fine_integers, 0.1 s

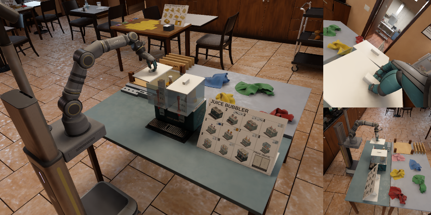R 548 -179 393, 17 1 -99, -3 -100 -1, 13, tips 13 27 105, 18 53 105, 4 53 106. Base. Camera -464 -1077 1005, 64 54 -55, 61 -79 -7
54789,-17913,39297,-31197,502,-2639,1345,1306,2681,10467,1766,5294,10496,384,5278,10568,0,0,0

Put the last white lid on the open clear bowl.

55198,-22773,39270,-31228,-52,-2736,0,1398,3782,10166,1737,4700,10306,386,4582,10270,-15,-6,-1
